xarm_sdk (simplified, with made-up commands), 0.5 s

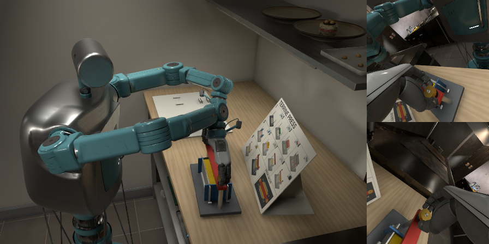R 565 -112 159, 1 0 -100, 19 -98 0, 30, tips 13 23 125, 24 67 125, 6 68 125. L 507 135 156, 0 1 -100, 24 97 1, 29, tips 15 -24 124, 24 -69 126, 6 -69 126. Base. Camera 545 -1025 893, -11 86 -50, 99 12 0
right.set_servo_cartesian([565.4, -111.6, 158.5, 179.8, -0.4, 10.8])
right.set_gripper_position(262)
right.move_thumb(13.1, 22.9, 124.5)
right.move_index(23.8, 66.8, 125.3)
right.move_middle(6.2, 68.2, 125.3)
left.set_servo_cartesian([507.0, 134.9, 155.9, 179.3, -0.3, 166.3])
left.set_gripper_position(261)
left.move_thumb(14.9, -24.3, 124.2)
left.move_index(24.3, -68.6, 125.8)
left.move_middle(6.4, -69.1, 125.9)
base.move(0.0, 0.0, 0.0)

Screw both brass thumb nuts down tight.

right.set_servo_cartesian([564.5, -111.2, 158.2, 179.8, -0.1, 67.1])
right.set_gripper_position(326)
right.move_thumb(14.9, 20.8, 124.5)
right.move_index(23.8, 71.8, 125.3)
right.move_middle(6.1, 72.2, 125.3)
left.set_servo_cartesian([507.8, 134.5, 156.5, 179.5, 0.1, 223.2])
left.set_gripper_position(318)
left.move_thumb(14.9, -21.9, 124.2)
left.move_index(24.3, -72.6, 124.8)
left.move_middle(6.4, -72.1, 124.9)
base.move(0.0, -0.1, 0.0)
